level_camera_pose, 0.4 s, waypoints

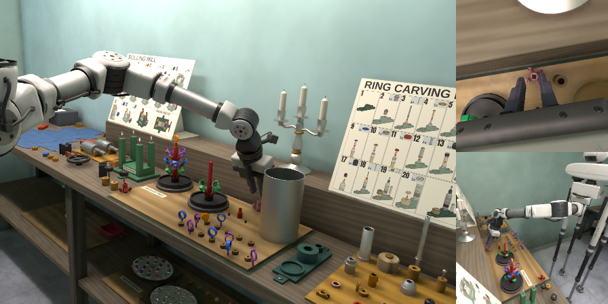R 112 389 1014, 26 92 31, 78 -1 -63, 24. Camera 461, 2 27 96, 100 -7 0
R528597503526592531578499437024

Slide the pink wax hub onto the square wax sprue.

R529605504526592530575500434024
